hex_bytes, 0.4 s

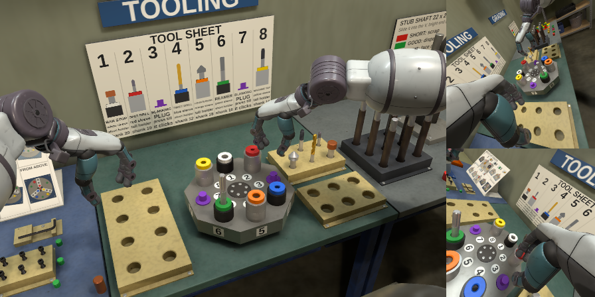R 111 582 839, -3 100 2, -78 -4 62, 34, tips 22 31 153, 33 86 154, 9 85 155. L -262 519 610, -1 100 0, -59 0 -81, 56, tips 21 -20 153, 34 -96 155, 9 -96 155. Base. Camera 766, -2 57 82, 100 4 0

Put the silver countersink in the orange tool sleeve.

38B7B698F8527ED7F0B71800800800800800800800800800800800800800800800879800800800800800800800800800800800800
